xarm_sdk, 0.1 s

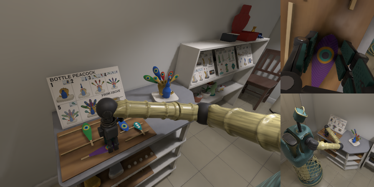R 622 80 806, 0 0 -100, -100 -7 0, 46. Base. Camera 204 158 1376, 74 -40 -54, -45 -89 4
arm.set_servo_cartesian([622.2, 80.1, 805.8, 179.9, 0.1, -85.8])
arm.set_gripper_position(350)
base.move(0.0, 0.0, 0.0)

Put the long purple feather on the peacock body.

arm.set_servo_cartesian([622.3, 79.9, 805.5, 180.0, 0.1, -85.8])
arm.set_gripper_position(255)
